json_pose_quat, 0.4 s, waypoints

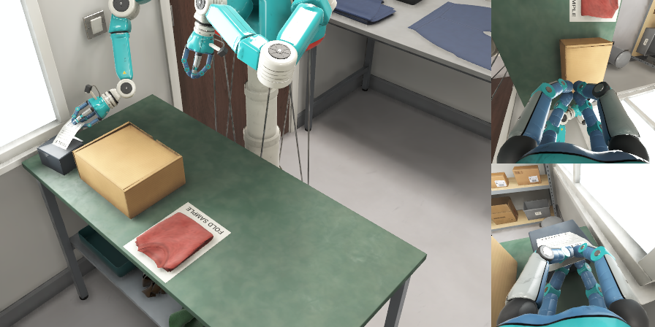R 603 -312 124, 92 -20 -34, -39 -64 -67, 0, tips 0 -7 121, 7 0 122, 0 6 123, -6 0 122. L 374 113 410, 33 -7 -94, 63 76 16, 5, tips 0 9 123, 9 0 124, 0 -9 123, -9 0 123. Base. Camera 1192 1290 1257, -50 -58 -64, -74 67 -3
{"right": {"position": [0.603, -0.312, 0.124], "rotation": [0.162, -0.719, 0.393, -0.550], "gripper": 0.000, "thumb": [0.000, -0.007, 0.121], "index": [0.007, 0.000, 0.122], "middle": [0.000, 0.006, 0.123], "ring": [-0.006, 0.000, 0.122]}, "left": {"position": [0.374, 0.113, 0.410], "rotation": [0.167, 0.343, 0.924, 0.025], "gripper": 0.005, "thumb": [0.000, 0.009, 0.123], "index": [0.009, 0.000, 0.124], "middle": [0.000, -0.009, 0.123], "ring": [-0.009, 0.000, 0.123]}, "base": [0.000, 0.000, 0.000]}

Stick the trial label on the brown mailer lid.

{"right": {"position": [0.599, -0.301, 0.156], "rotation": [0.156, -0.710, 0.402, -0.556], "thumb": [0.000, -0.001, 0.118], "index": [-0.006, 0.002, 0.115], "middle": [0.000, -0.009, 0.113], "ring": [0.011, 0.002, 0.111]}, "left": {"gripper": 0.004, "thumb": [0.000, 0.010, 0.123], "middle": [0.000, -0.008, 0.123]}}
